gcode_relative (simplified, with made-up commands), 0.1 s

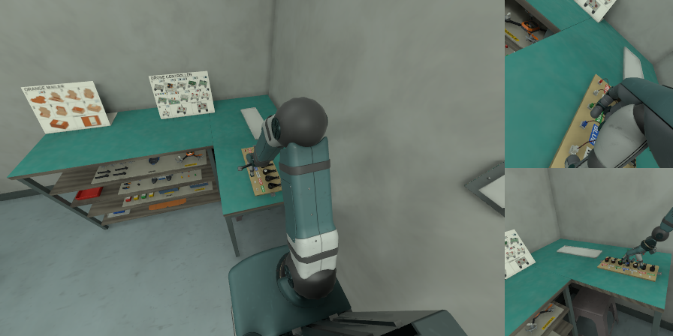R 582 21 65, 3 5 -100, 100 -6 3, 38, tips 15 9 118, 15 81 114, 6 44 74. Base. Head -14 49. Camera 16 154 746, 64 -16 -75, -25 -97 0

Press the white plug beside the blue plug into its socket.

G91 G1 X-0.1 Y0.0 Z-1.2 A0.0 B0.0 C0.0 S24.0
M100 (thumb) 0.3 5.6 -0.9
M100 (index) 0.1 -3.4 -0.1
